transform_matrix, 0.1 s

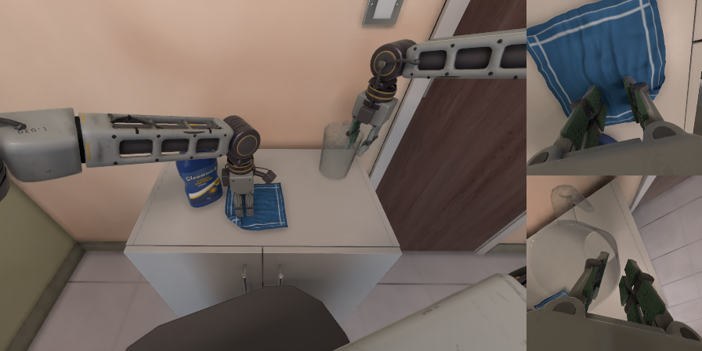R 527 -471 139, 6 3 -100, -90 -44 -6, 30. L 517 -121 19, 0 0 -100, -97 26 0, 38. Camera 103 -31 541, 68 -24 -70, -33 -94 0
right matrix: 0.437 -0.897 0.057 0.527 -0.899 -0.436 0.030 -0.471 -0.002 -0.064 -0.998 0.139; gripper: 0.030
left matrix: -0.261 -0.965 0.001 0.517 -0.965 0.261 0.000 -0.121 0.000 -0.001 -1.000 0.019; gripper: 0.038

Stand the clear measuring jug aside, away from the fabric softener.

right matrix: 0.437 -0.898 0.056 0.526 -0.899 -0.436 0.031 -0.471 -0.003 -0.064 -0.998 0.143
left matrix: -0.263 -0.965 0.001 0.516 -0.965 0.263 -0.001 -0.121 0.000 -0.001 -1.000 0.017
